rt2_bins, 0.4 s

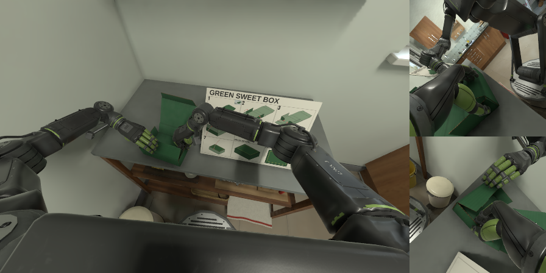R 422 125 858, -4 -11 -99, -3 99 -11, 0, tips 19 40 123, 22 52 125, 4 48 123, -11 43 120, -27 49 109. L 394 296 879, -8 -40 -91, 43 81 -39, 82, tips 15 2 124, 21 -95 125, 4 -95 125, -12 -96 121, -28 -95 107. Base. Head 5 55. Camera 92 8 1434, 57 5 -82, 9 -100 0

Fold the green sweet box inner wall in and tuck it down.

0 128 128 128 128 128 128 255 128 128 128 128 128 128 128 128 128 128 128 128 128 128 128 137 126 126 171 128 156 41 128 128 128 128 128 128 128 128 128 128 128 128 128 129 128 128 128 128 128 128
